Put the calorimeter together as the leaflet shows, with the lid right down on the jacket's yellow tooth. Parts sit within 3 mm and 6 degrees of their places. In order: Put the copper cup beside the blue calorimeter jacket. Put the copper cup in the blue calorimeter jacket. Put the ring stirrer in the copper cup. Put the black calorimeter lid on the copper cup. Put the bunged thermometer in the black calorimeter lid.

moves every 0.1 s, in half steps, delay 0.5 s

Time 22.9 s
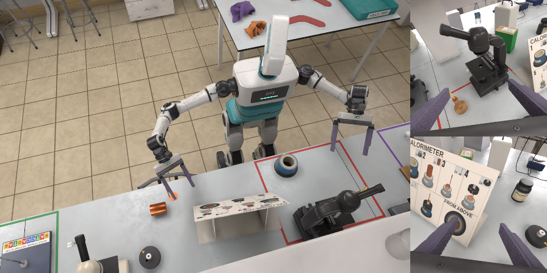C558 R469808367546561435419500442097e447800478 L654778399488563423401500516128e693796482

B500500493
B500500485
B500500476
L497500499 B500500468
R498500501 B500500461
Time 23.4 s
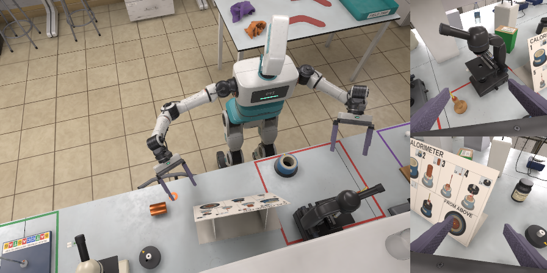C558 R469808367546561435419500442110e447800478 L653778399487563424401500516128e693796482

L497498499 B500500454
R498500501 B500500447
R498500501 B500500441
R498500501 B500500436
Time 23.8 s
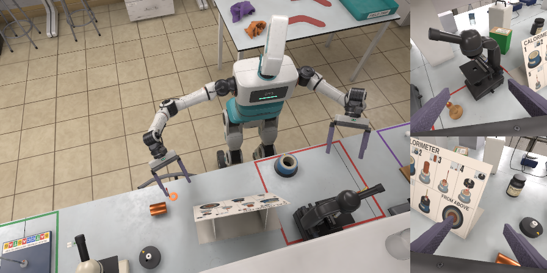C558 R460808373542561433415500447110e444800483 L646778395483563424402500522128e691796477

B500500431
R498500501 L497500499 B500500427
B500500423
B500500420
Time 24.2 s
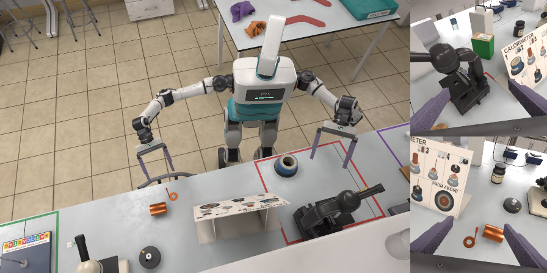C558 R438808391532561427409500460110e439800501 L624778386472563428407500536128e681796462

B500500419
B500500418
B500500417
B500500417
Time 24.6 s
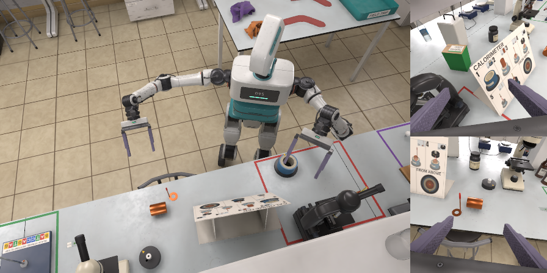C558 R410808424516561422402500480110e435800530 L591778378458563435416500555128e664796441

B500500419
B500500422
B500500424
B500500428
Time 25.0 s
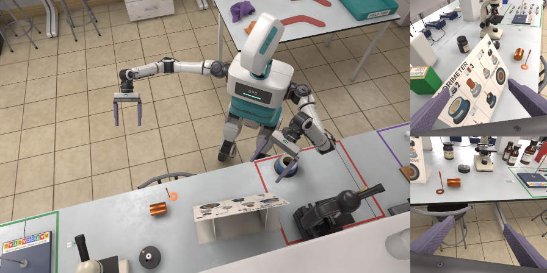C558 R388808467496561421400500505110e438800564 L552778379443563448433500574128e638796422

B500500432
L502500499 B500500438
B500500443
R501500497 L502500499 B500500449
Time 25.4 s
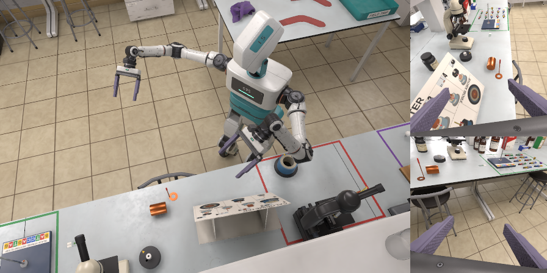C558 R377808514477561424404500529110e449800597 L515778388432563463452500588128e609796409

B500500456
L502500499 B500500464
B500500471
R501500497 B500500479
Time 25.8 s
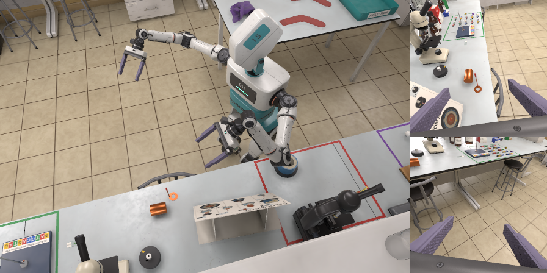C558 R377808554462561430412500547110e465800621 L487778403426563477471500596128e582796405

B500500487
R500500496 L502500499
B507500499
B519500500
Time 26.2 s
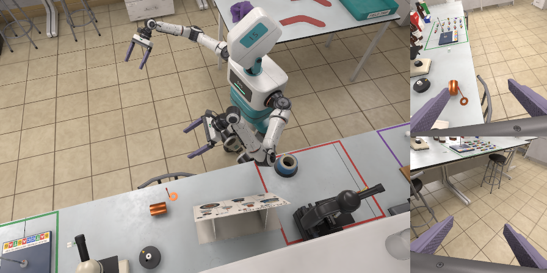C558 R381808579454561436419500558110e478800635 L472778415424563487483500599128e565796405

B533500500
R495506499 B545500500
B554500499
B559500499
